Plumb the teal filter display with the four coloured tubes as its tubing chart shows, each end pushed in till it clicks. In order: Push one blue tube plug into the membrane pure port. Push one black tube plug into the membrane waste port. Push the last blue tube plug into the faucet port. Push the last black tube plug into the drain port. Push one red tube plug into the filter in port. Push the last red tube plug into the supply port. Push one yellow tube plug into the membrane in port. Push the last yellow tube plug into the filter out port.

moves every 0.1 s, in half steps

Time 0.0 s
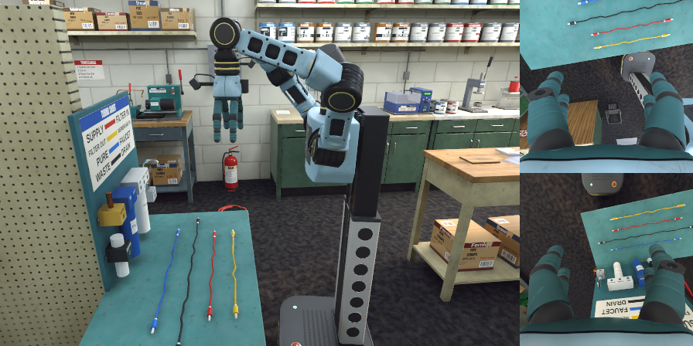C521 R474541555500600500493500400111t519434631i519566631m481566631r481434631e522523602 L482547450500600500507500600112t519566631i519434631m481434631r481566631e553522455

R504500503 L502498502
B501501503
B502504511
B504507523
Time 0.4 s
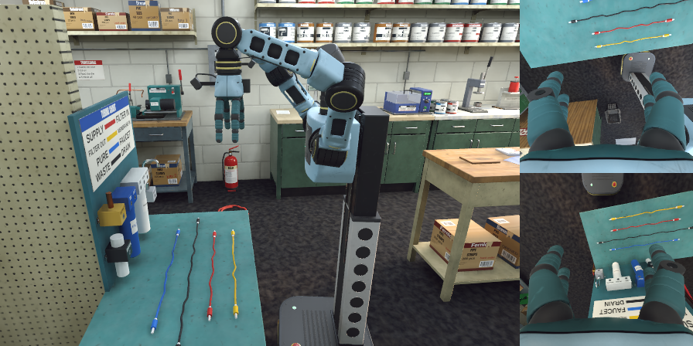C521 R474541552500600500495500400111t519434631i519566631m481566631r481434631e521523601 L484547447500600500505500600112t519566631i519434631m481434631r481566631e553522454

R501500496 B506511534
B508515544
B510518553
L504500499 B511521561
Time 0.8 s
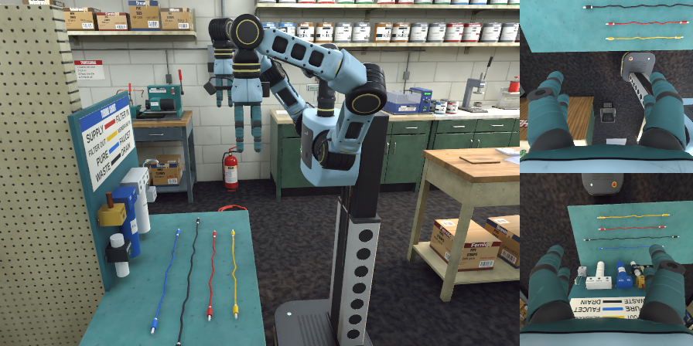C521 R471541529500600500510500400111t519434631i519566631m481566631r481434631e512523587 L497547428500600500490500600112t519566631i519434631m481434631r481566631e563522446

B512523568
B513524573
B513525575
B513526576
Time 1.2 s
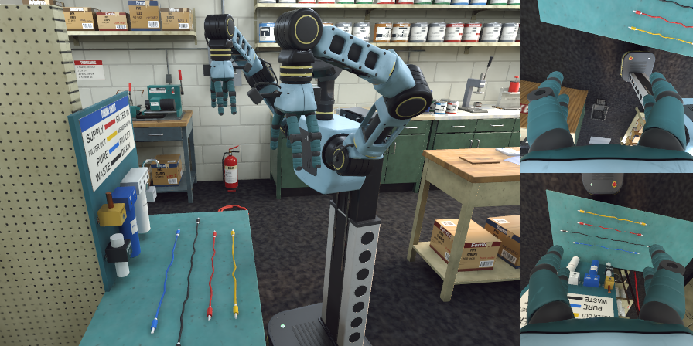C521 R474541496500600500532500405111t519434631i519566631m481566631r481434631e501523561 L522547402500600500468500595112t519566631i519434631m481434631r481566631e582522435

L503498504 B513526577
B513525575
B513524570
B512522565
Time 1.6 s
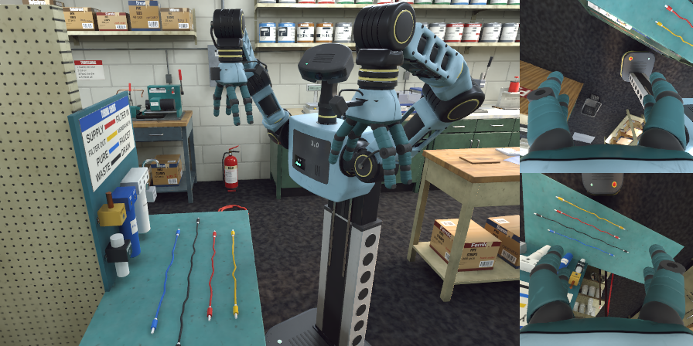C521 R484541463500600500552500415111t519434631i519566631m481566631r481434631e496523533 L552547382500600500448500585112t519566631i519434631m481434631r481566631e603522429

B510519558
B509516549
B507514540
B505510530
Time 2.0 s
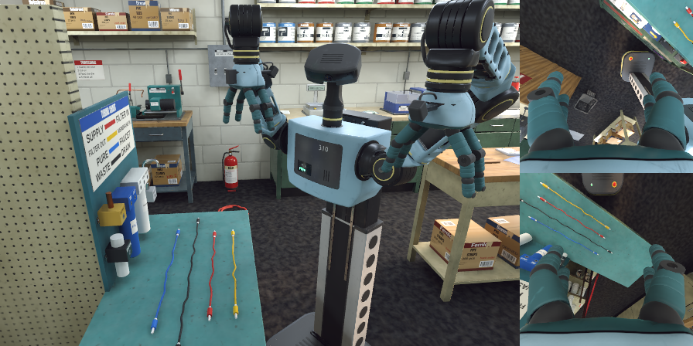C521 R495541444500600500564500423111t519434631i519566631m481566631r481434631e496523513 L573547374500600500436500577112t519566631i519434631m481434631r481566631e619522427

B504506519
hold
hold
hold
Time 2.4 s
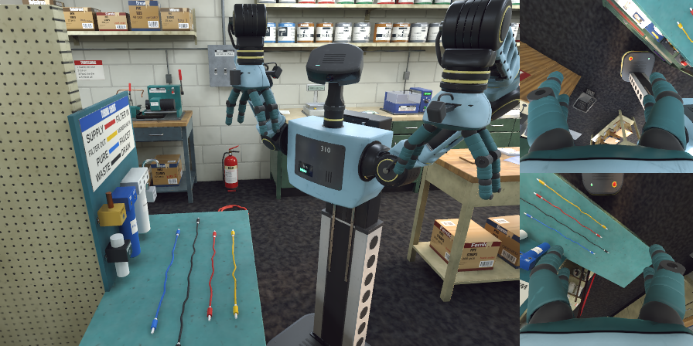C521 R496541441500600500565500424111t519434631i519566631m481566631r481434631e496523509 L576547373500600500434500575112t519566631i519434631m481434631r481566631e622522427

hold
hold
hold
hold
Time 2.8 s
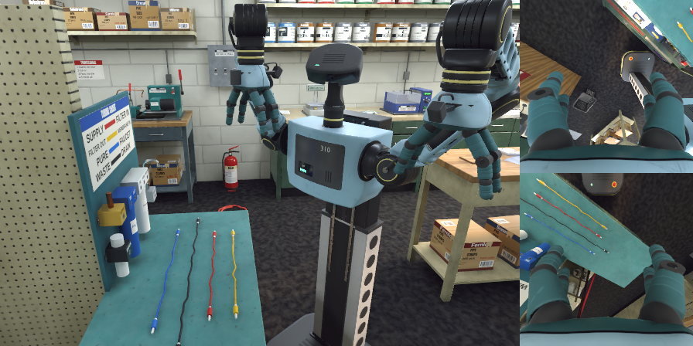C521 R496541441500600500565500424111t519434631i519566631m481566631r481434631e496523509 L576547373500600500434500576112t519566631i519434631m481434631r481566631e622522427

hold
hold
hold
hold
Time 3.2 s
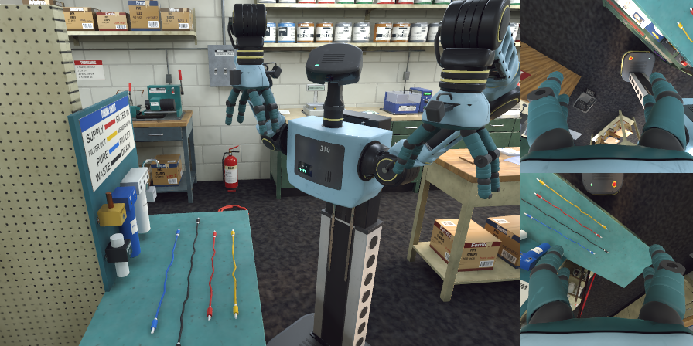C521 R496541442500600500565500424111t519434631i519566631m481566631r481434631e496523509 L576547373500600500434500576112t519566631i519434631m481434631r481566631e622522427

hold
hold
R490514517500506500500t500512500i500488500m500488500r500512500
R478530533500512500500
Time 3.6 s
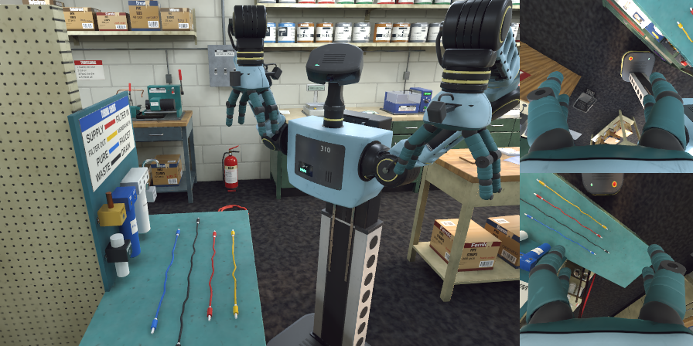C521 R495542443500600500564500423104t519440632i519561632m481561632r481439632e495523510 L576547373500600500434500576112t519566631i519434631m481434631r481566631e622522427

R463552553500522500500t500511500i500489500m500489500r500511500
R451572571500530500500t500510499i500490499m500490499r500510499e426484597
R441588585500540500500t500511500i500490500m500490500r500510500e426490611
R434600593500550498500t500511500i500489500m500489500r500511500e422506613
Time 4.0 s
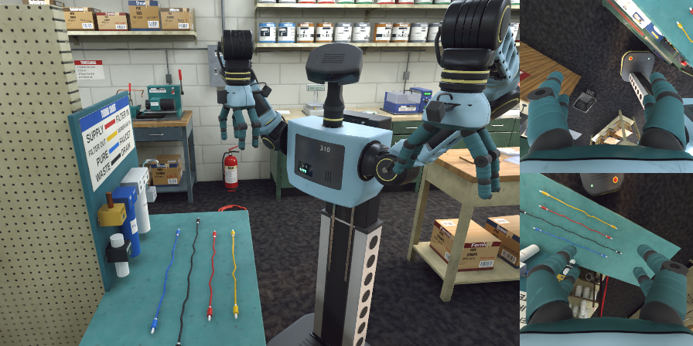C521 R486555454499600500548500412077t519454631i519548631m481548631r481452631e483520526 L576547373500600500434500576112t519566631i519434631m481434631r481566631e622522427

R432606598500556498500t500512500i500489500m500489500r500511500e424522609
R430608598500560498500t500511500i500489500m500489500r500511500e429532604
R430608596502564500500t500512500i500489500m500489500r500511500e432546598
R428608594502568500500t500512500i500489500m500489500r500511500
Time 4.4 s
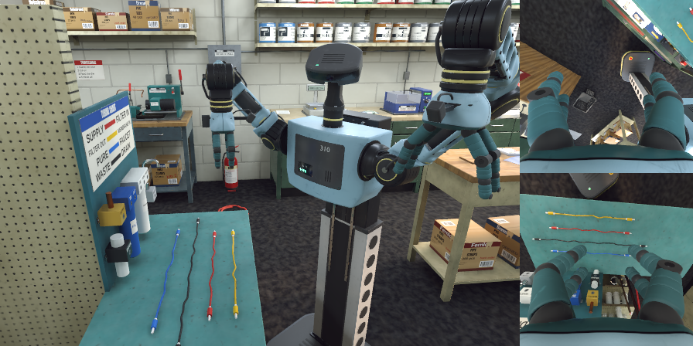C521 R474574470500600499513499401051t519468631i519536631m481536631r481464631e470525545 L576547373500600500434500576112t519566631i519434631m481434631r481566631e622522427

R426608595502570500500t500512500i500488500m500488500r500512500e443562590
R426606595500572500500t500506500i500488500m500488500r500512500e454566591
R426606595500572500500t500504500i500494500m500494500r500506500e455578589
R425606593502572500500e461590586
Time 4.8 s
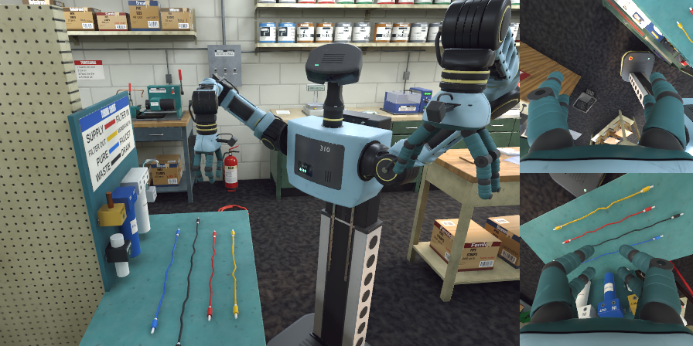C521 R461593486500600499470499405032t519477631i519525632m481525632r481475632e461536561 L576547373500600500434500576112t519566631i519434631m481434631r481566631e622522427

R423606591502572500500t500506499i500493498m500493498r500507498e465606583
R421606591502572500500t500501500i500497500m500497500r500503500e477610582
R419604591502570502500i500498500m500498500r500502500e490606580
R420604593502570502500e504598576
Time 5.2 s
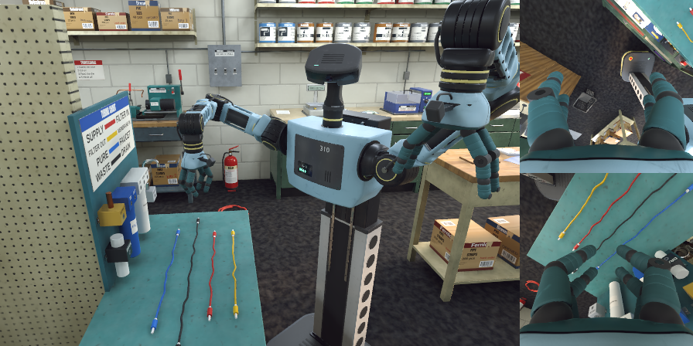C521 R447612501501600499433500425027t519479631i519522631m481522631r481478631e456555576 L575547373500600500434500576112t519566631i519434631m481434631r481566631e622522427

R420604595502568502500e513592569
R420604595502564502500e520578562
R420604595502560502500e526566557
R420602595500558502500
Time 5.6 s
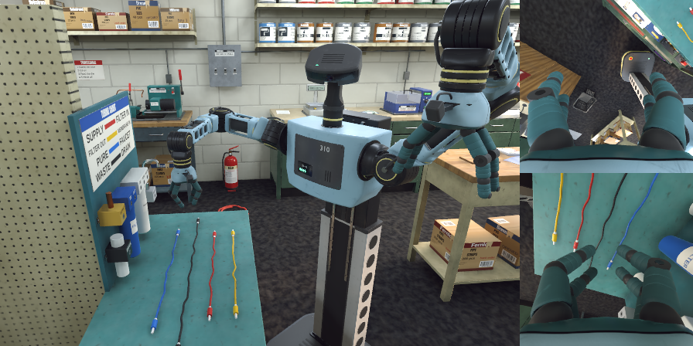C521 R433630517501600499410501456027t519478631i519522631m481522631r481478631e459569587 L576547374500600500434500576112t519566631i519434631m481434631r481566631e622522427

R422604595500554502500
R423606593502550502500
R434608581503542504500
R446606568503532504500
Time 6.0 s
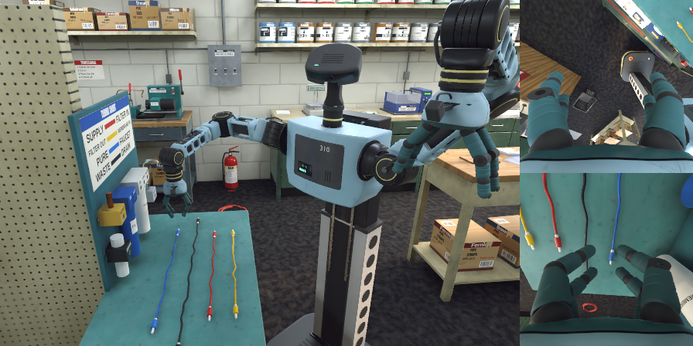C521 R421649532501600500401501484027t519478631i519522631m481522631r481478631e463575593 L575547374500600500434500576112t519566631i519434631m481434631r481566631e622522427

R464592547501520504500
R477572527
R490544513500502502500
hold
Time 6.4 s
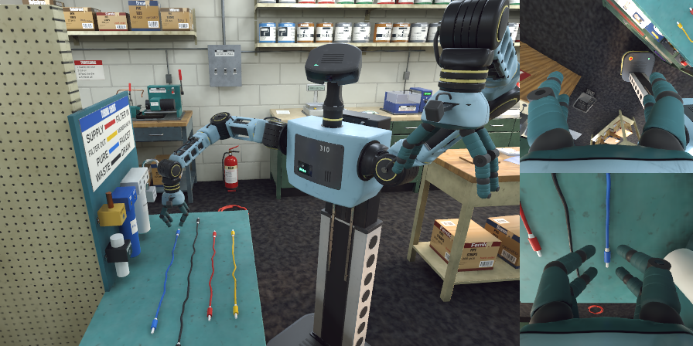C521 R417660537501600500401501490027t519478631i519522631m481522631r481478631e462577591 L575547374500600500434500576112t519566631i519434631m481434631r481566631e622522427

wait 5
R502498500
hold
hold
R502516502498500500500t500503499i500495499m500495499r500505499
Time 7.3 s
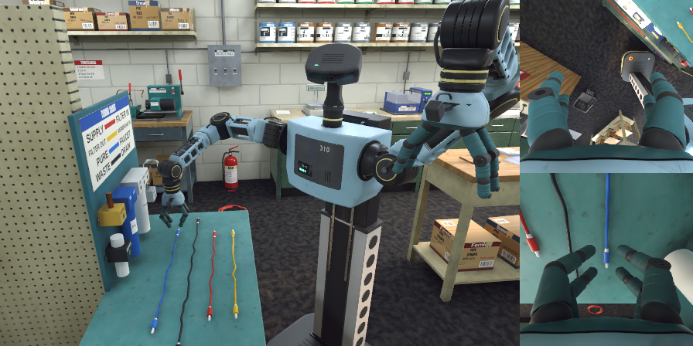C521 R417661536500600500401500489027t519478631i519522631m481522631r481478631e462577591 L575547374500600500434500576112t519566631i519434631m481434631r481566631e622522427

R502534502496500501500t500509497i500487496m500487496r500513496
R500556502494502501500t500504499i500494498m500494498r500506498
R500566500494502501500t500508498i500487496m500487496r500513496e488514483 Le500500500
R500564500494500501500t500497502i500505502m500505502r500495502e490518483
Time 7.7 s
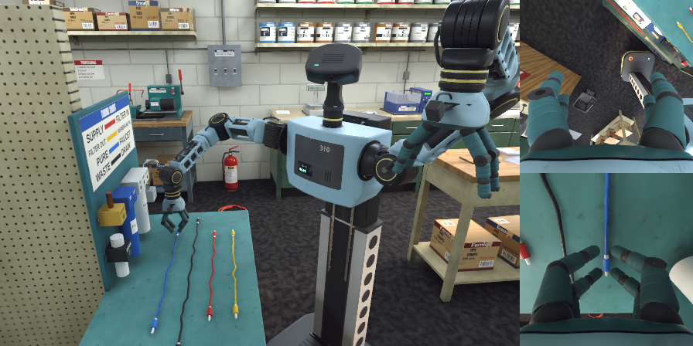C521 R416669536500600497400500490012t519485630i519513629m481513629r481487629e460578589 L575547374500600500434500576112t519566631i519434631m481434631r481566631e622522427

R502550500
R502528502
R502512502
Rt500499500
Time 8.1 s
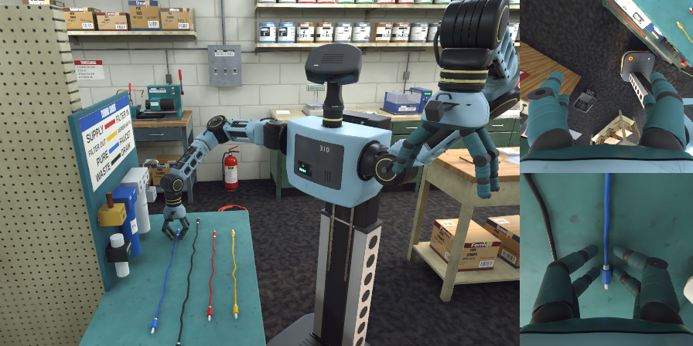C521 R416675536500600496401500490020t519482631i519518631m481518631r481482631e459580587 L575547374500600500434500576112t519566631i519434631m481434631r481566631e622522427

Rt500506500i500496500m500496500r500504500
Rt500506500
Ri500495500
Rt500506500i500495500m500496500r500504500
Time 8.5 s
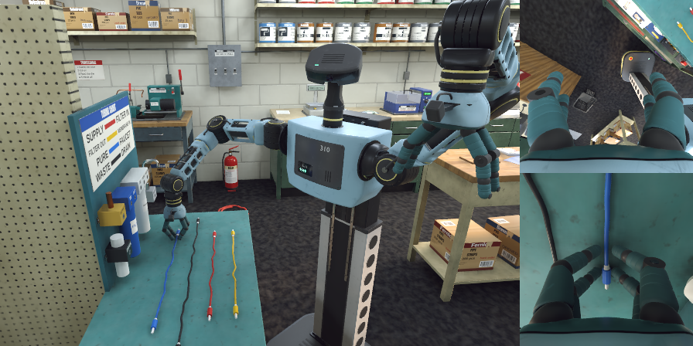C521 R417675536500600496401500490011t519487631i519515631m481515631r481485631e459580587 L576547374500600500434500576112t519566631i519434631m481434631r481566631e622522427

Rt500506500i500495500m500496500r500504500
Rt500506500i500495500m500496500r500504500
Rt500506500i500495500m500501500r500499500
Rt500506500i500495500r500499500
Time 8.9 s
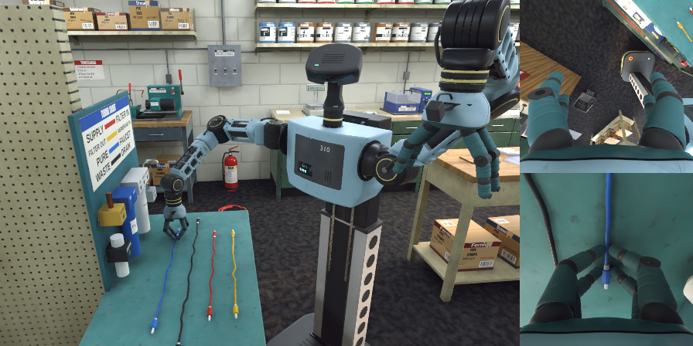C521 R417675536500600496401500490002t519492632i519511631m481514631r481486631e459580587 L576547374500600500434500576112t519566631i519434631m481434631r481566631e622522427

Rt500507499i500494500
Rt500503499i500493499
Rt500509496i500488495m500491497r500509497
Rt500521488i500471483m500473487r500526487
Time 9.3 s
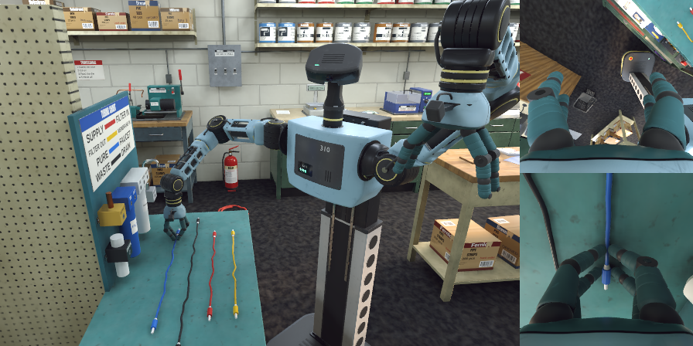C521 R416675536500600496401500490001t519493633i519510633m481514631r481486631e459580587 L576547374500600500434500576112t519566631i519434631m481434631r481566631e622522427

Rt500531479i500459468m500460473r500539473
Rt500534475i500456462m500458467r500541468
hold
hold
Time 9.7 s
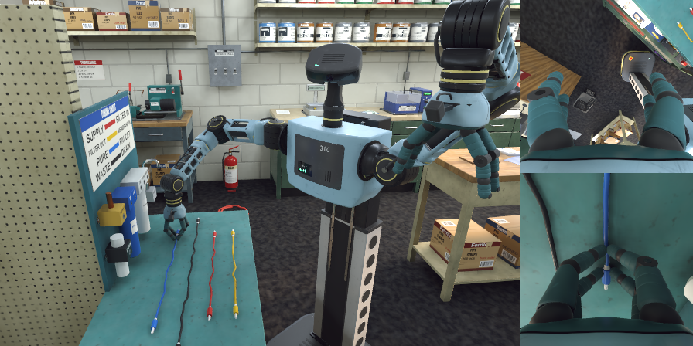C521 R416675536500600496401500490000t519494632i519508632m481512631r481489630e459580587 L576547374500600500434500576112t519566631i519434631m481434631r481566631e622522427

R502482502m500459468
R506460501500498500500
R510428501500482500500
R516406502502464500500
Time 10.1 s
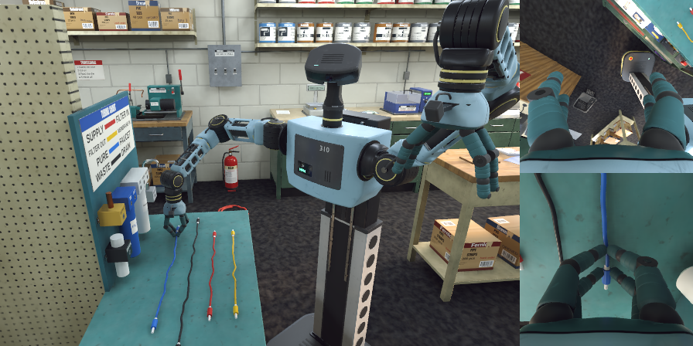C521 R417670536500600496401500487000t519494632i519508632m481512631r481489630e461579590 L575547374500600500434500576112t519566631i519434631m481434631r481566631e622522427

R517394504502444500500
R519392506502430500500
R517394506504422499500
R515398508504420499500
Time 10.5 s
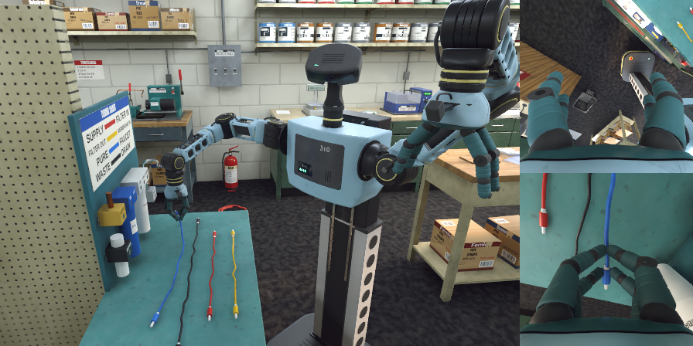C521 R420651537501600497412499452000t519494632i519507631m481512631r481489630e466578596 L576547374500600500434500576112t519566631i519434631m481434631r481566631e622522427

R511404509504420499500i500458464
R510406511502420500500
R508406511502418500500
R506404513502418500500
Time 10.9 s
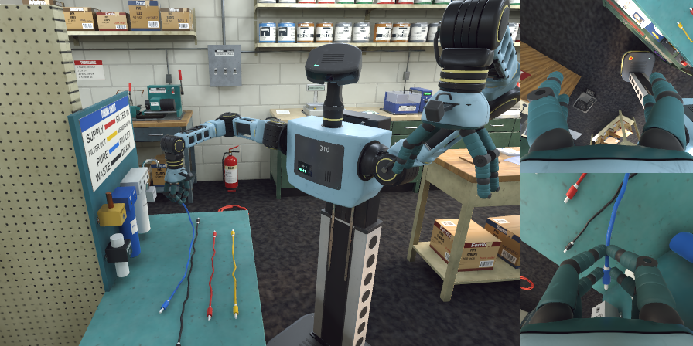C521 R421637539501600498439499420000t519494632i519507631m481512631r481489630e469577599 L575547374500600500434500576112t519566631i519434631m481434631r481566631e622522427

R504402514502418502500
R498402514502420502500
R473418512502424502500
R449442509502432500500
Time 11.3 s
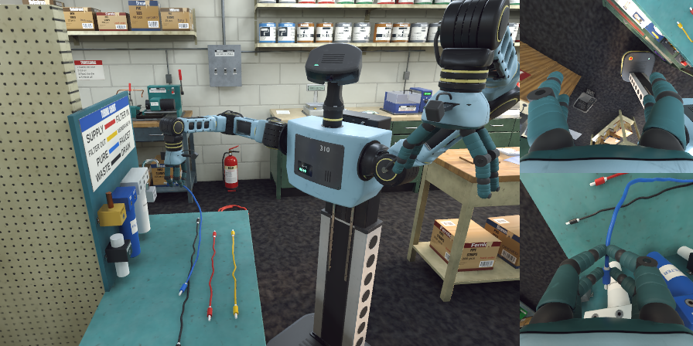C521 R420619541500600499489499401000t519495632i519507631m481512631r481489630e469576599 L576547374500600500434500576112t519566631i519434631m481434631r481566631e622522427

R440476502502454500500
R443504499502476500500
R464512499
hold
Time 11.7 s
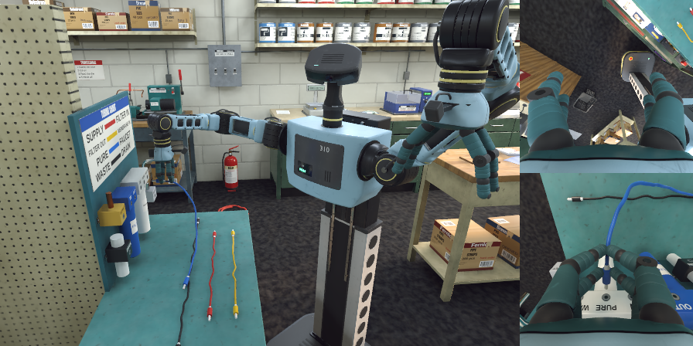C521 R410617541501600500509500400000t519495632i519507631m481512631r481489630e464574594 L575547373500600500434500576112t519566631i519434631m481434631r481566631e622522427

R498502500
hold
hold
hold
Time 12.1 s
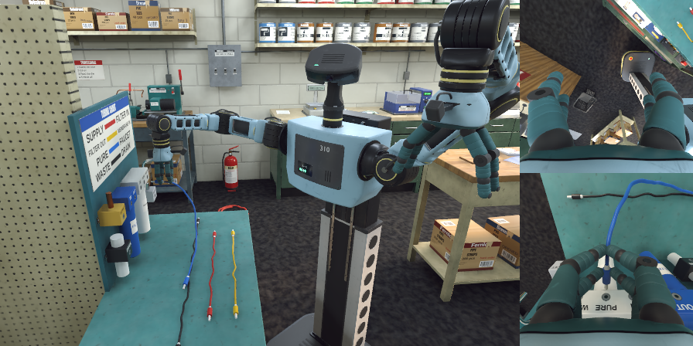C521 R410618541500600500509500400000t519495632i519507631m481512631r481489630e464574594 L576547374500600500434500576112t519566631i519434631m481434631r481566631e622522427

R494498501500498498500
R486498504499496496500
R480496503499494496500
R476496501499494494500
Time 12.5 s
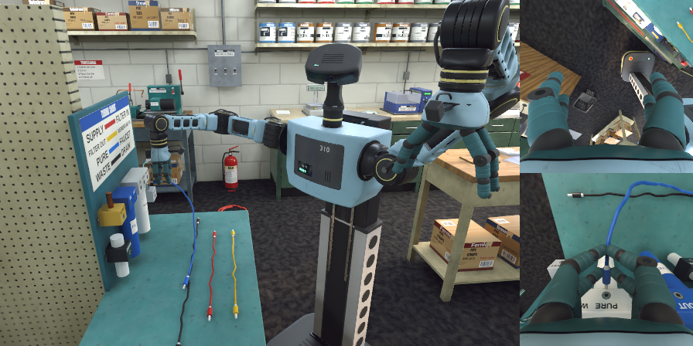C521 R408618541502600500511500401000t519495632i519507631m481512631r481489630e463573592 L575547374500600500434500576112t519566631i519434631m481434631r481566631e622522427

R478496501
R482498500
R486498500
R488498500e494490487
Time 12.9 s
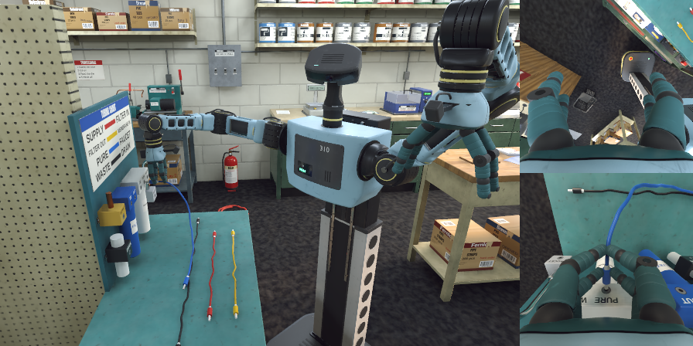C521 R404617541504600500513499401000t519495632i519507631m481512631r481489630e461573589 L575547374500600500434500576112t519566631i519434631m481434631r481566631e622522427

R490498499
R492498501
R496498501
R498498500
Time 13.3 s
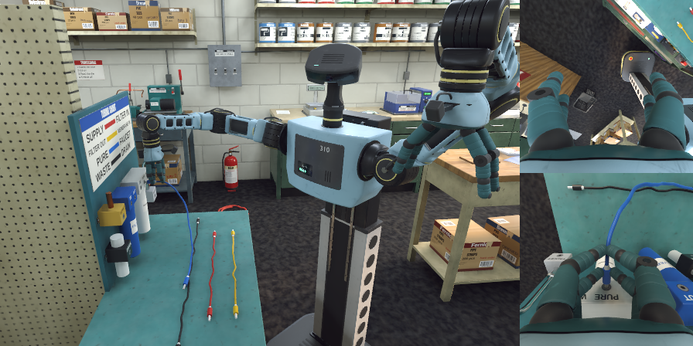C521 R403617541504600500513500401000t519495632i519507631m481512631r481489630e460572588 L576547374500600500434500576112t519566631i519434631m481434631r481566631e622522427

hold
hold
R492500499
R484498500
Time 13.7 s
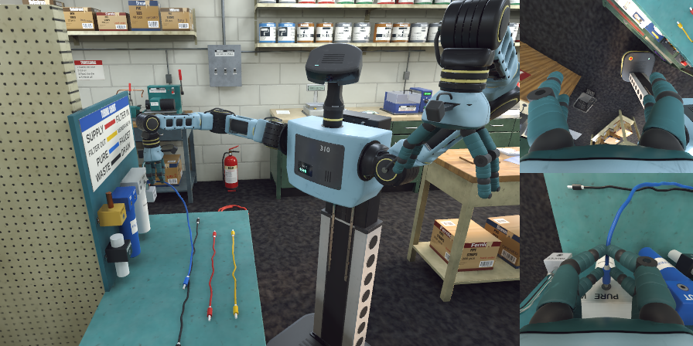C521 R402617541504600500513500401000t519495632i519507631m481512631r481489630e460571588 L576547374500600500434500576112t519566631i519434631m481434631r481566631e622522427

R478498499
R476500499
R478500499500500502500
R480500499
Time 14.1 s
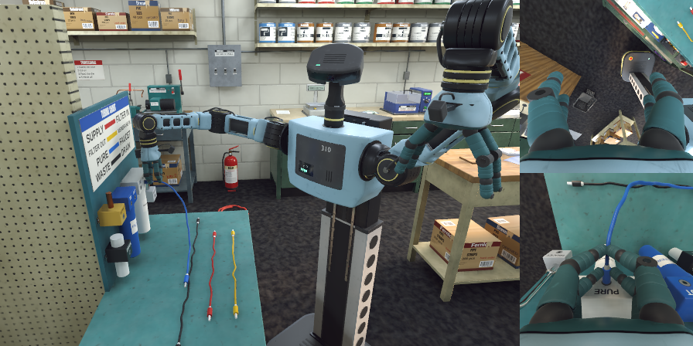C521 R400617541504600500513500401000t519495632i519507631m481512631r481489630e458571585 L576547374500600500434500576112t519566631i519434631m481434631r481566631e621522427

R484502500
hold
hold
hold
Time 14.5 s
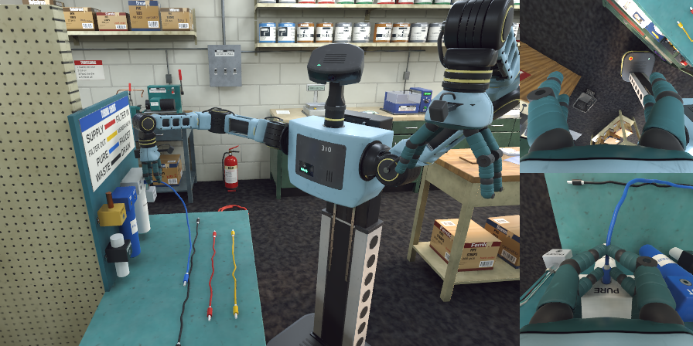C521 R399617541504600500513500401000t519495632i519507631m481512631r481489630e458571585 L577547374500600500434500576112t519566631i519434631m481434631r481566631e621522427

hold
R496500501
R504500501
R506500501
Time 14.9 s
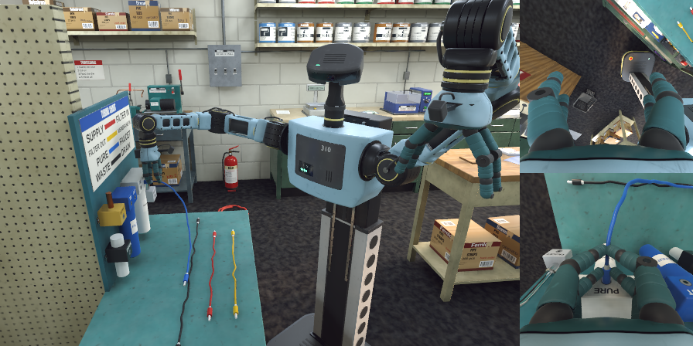C521 R399617541504600500513500401000t519495632i519507631m481512631r481489630e458571585 L576547374500600500434500576112t519566631i519434631m481434631r481566631e621522427

R506500501
hold
R506498501
hold
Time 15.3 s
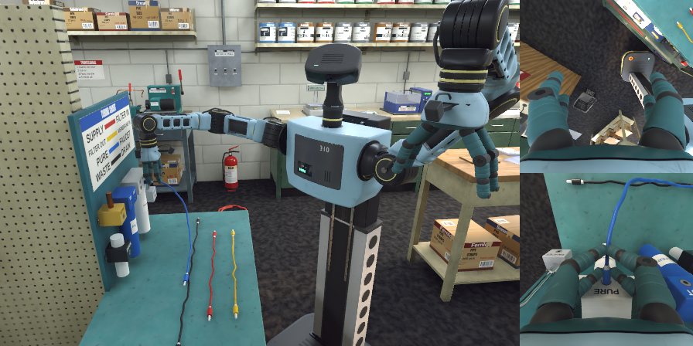C521 R400617541504600500513500401000t519495632i519507631m481512631r481489630e459571586 L575547374500600500434500576112t519566631i519434631m481434631r481566631e621522427

hold
R504498501t500532476i500459465r500539469
Rt500522485i500469477m500469479r500531480
R502498500t500501495i500493494m500490494r500509495
Rt500486499i500513500m500508500r500491500
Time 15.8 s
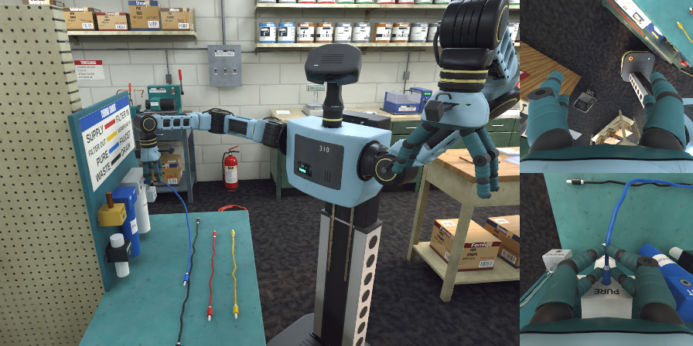C521 R400617541504600500513500401000t519492630i519507630m481513630r481488630e459571586 L575547374500600500434500576112t519566631i519434631m481434631r481566631e622522427

Rt500484500i500516501m500511501r500489501
R500500500t500484501i500518502m500512501r500488501
R500498500t500493501i500509501m500507501r500493501
R502494502t500499500i500503500m500502500r500498500
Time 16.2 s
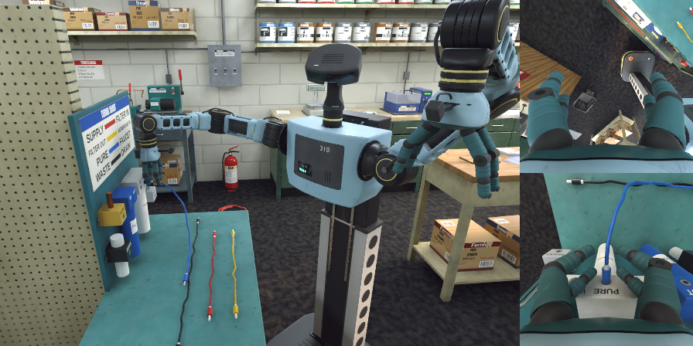C521 R399617541504600500513500401030t519477631i519523631m481523631r481477631e458571586 L575547374500600500434500576112t519566631i519434631m481434631r481566631e622522427

R510478503
R523462503i500499500m500499500r500501500
R553450507
R583450515500504502500
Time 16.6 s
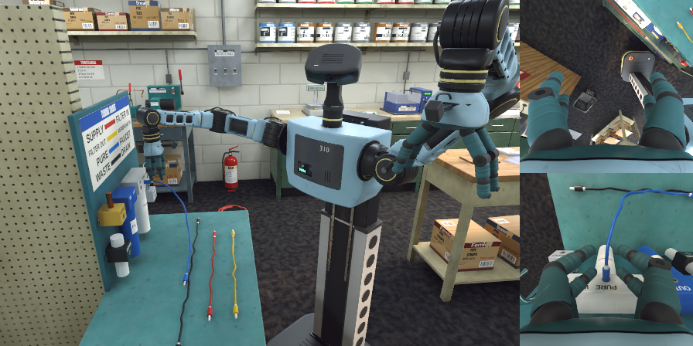C521 R403612541503600500513500401028t519478631i519522631m481522631r481478631e460571588 L575547374500600500434500576112t519566631i519434631m481434631r481566631e622522427

R599478529500526502500
R600514541500550500500
R584546543500568498500
R566562542500576498500
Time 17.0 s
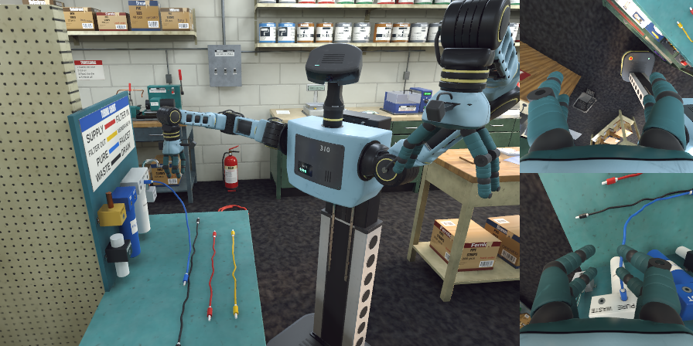C521 R420614548502600500484500401028t519478631i519522631m481522631r481478631e470576600 L576547374500600500434500576112t519566631i519434631m481434631r481566631e622522427

R549568536500580500500e556534541
R541570533500582500500
R538570529498580500500
R534570530498580500500
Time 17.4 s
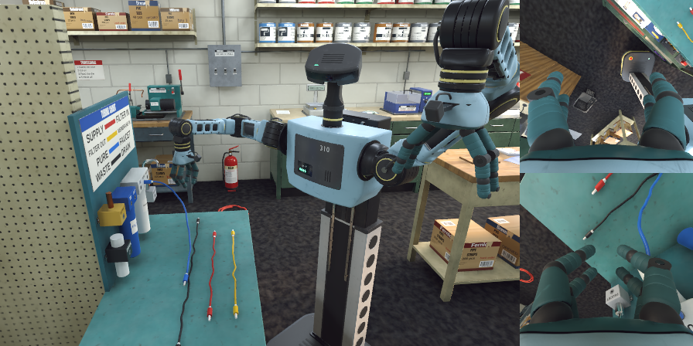C521 R427626553500600499440499420028t519478631i519522631m481522631r481478631e479581607 L575547374500600500434500576112t519566631i519434631m481434631r481566631e621522427

R530570530500580500500
R526574529500580500500
R523582525500580500500e532512514
R519590524500578500500e526510511
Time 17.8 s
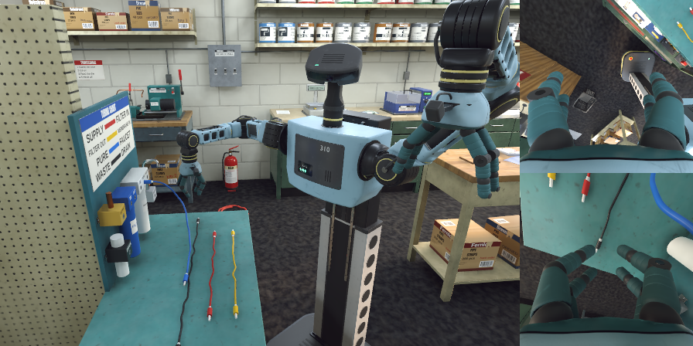C521 R431640558500600499410500457028t519478631i519522631m481522631r481478631e486583610 L575547374500600500434500576112t519566631i519434631m481434631r481566631e621522427

R515600518502570500500e515510506
R510604517502560502500
R508592511500538502500
R505574507
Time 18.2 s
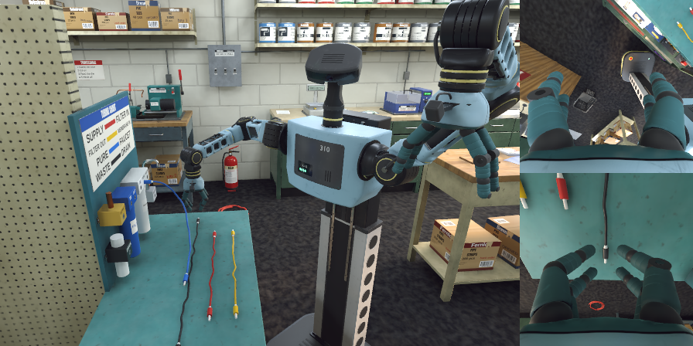C521 R432655560500600500401500487028t519478631i519522631m481522631r481478631e487584611 L575547374500600500434500576112t519566631i519434631m481434631r481566631e621522427

R503544504
R502520502
hold
hold
